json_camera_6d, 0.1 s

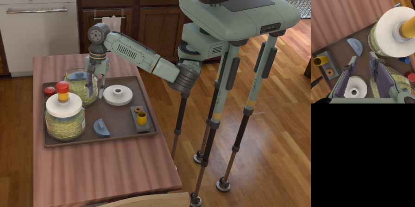R -244 -45 1430, -13 89 44, -98 -19 9, 32. Base. Camera 1060, 9 -77 -64
{"arm": {"position": [-0.244, -0.045, 1.430], "rotation": [-0.159, 0.421, -0.893, -0.978, -0.189, 0.086], "gripper": 0.032}, "base": [0.000, 0.000, 0.000]}

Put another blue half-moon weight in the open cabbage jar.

{"arm": {"position": [-0.233, -0.020, 1.423], "rotation": [-0.013, 0.490, -0.872, -0.995, -0.090, -0.035], "gripper": 0.032}, "base": [0.000, 0.000, 0.000]}
